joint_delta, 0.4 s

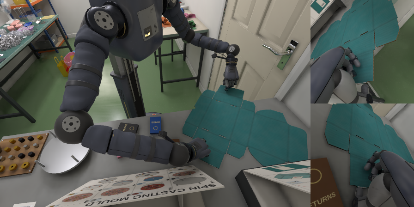R joints 38 59 -69 88 108 -39 -69, 471 -251 -1, 4 10 -99, 34 93 10, 27, tips 17 18 106, 16 76 107, 6 43 74, -10 41 66, -21 39 59. L joints 10 37 -17 88 77 -67 -66, 469 244 -4, 3 -10 -99, -35 93 -11, 27, tips 16 -18 107, 16 -76 108, 6 -43 74, -10 -41 66, -22 -39 60. Torso joints 761. Base. Camera 528 -569 634, -42 56 -71, 85 53 -9

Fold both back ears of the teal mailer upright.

R505489496498489499509501t499499501i500500500m500500500r500500501l500500501 L507492492501490501511501t500500500i500500500m501500500r500500500l500500500 B500500500
